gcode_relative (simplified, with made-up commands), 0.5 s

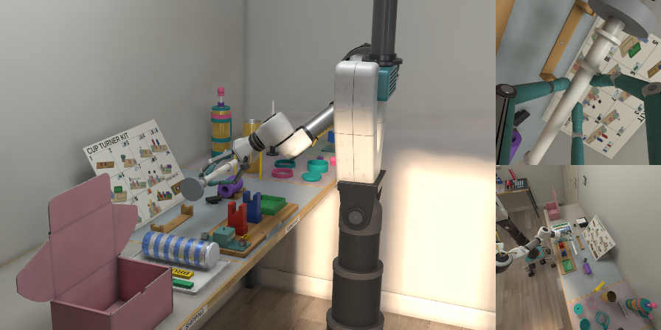R 541 -373 172, 78 -6 -62, 62 -7 78, 31, tips 0 -19 202, 21 10 200, -21 10 199. Base. Camera -260 1599 869, 31 -90 -30, -95 -32 0

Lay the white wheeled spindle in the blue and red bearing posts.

G91 G1 X-85.0 Y-15.1 Z-19.1 A-0.2 B-2.7 C0.0 S16.3
